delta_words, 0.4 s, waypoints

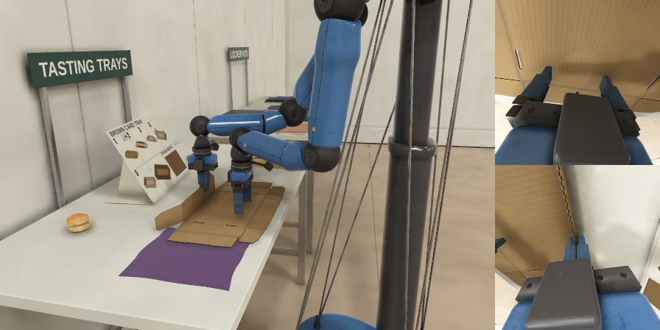R -166 481 1360, 0 100 0, -97 0 26, 6. L -27 500 1243, 0 100 1, 26 -1 97, 94. Base. Camera 531, -1 28 96, 100 2 0

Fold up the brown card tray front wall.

R left 1 tipaway 0 open 1 L right 0 B467471500
